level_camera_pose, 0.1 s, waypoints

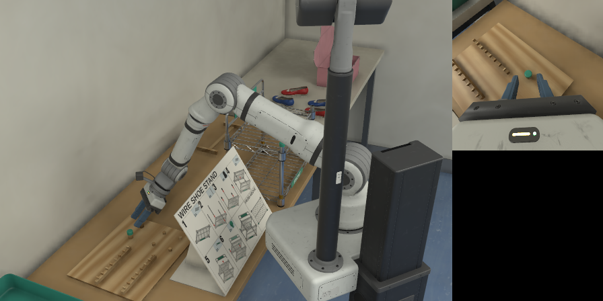R -342 1118 1445, -62 75 -23, -34 0 94, 38. Base. Camera 1196, -2 51 86, 100 3 0
R415779611438575477466500594038 B500500500

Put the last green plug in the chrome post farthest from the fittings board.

R414780611438575477465500594038
